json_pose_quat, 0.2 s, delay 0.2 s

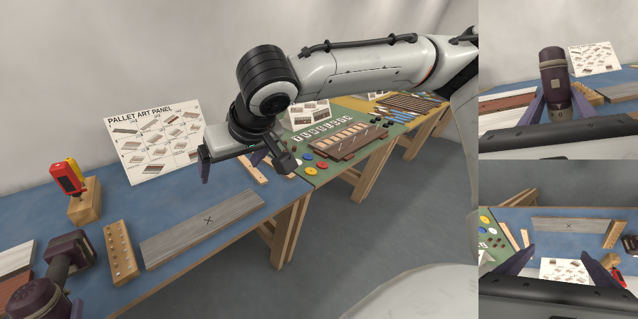R 458 -212 303, 50 -7 -86, 9 100 -2, 119. L 457 209 86, 100 -7 -2, -7 -100 0, 62. Base. Head -31 36. Camera 145 -46 583, 69 -42 -58, -52 -85 0
{"right": {"position": [0.458, -0.212, 0.303], "rotation": [0.261, 0.043, 0.964, -0.023], "gripper": 0.119}, "left": {"position": [0.457, 0.209, 0.086], "rotation": [0.024, 0.715, -0.025, 0.698], "gripper": 0.062}, "base": [0.000, 0.000, 0.000], "head": [-0.548, 0.621]}

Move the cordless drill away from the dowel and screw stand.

{"left": {"position": [0.469, 0.210, 0.104], "rotation": [0.021, 0.752, -0.027, 0.658], "gripper": 0.052}}
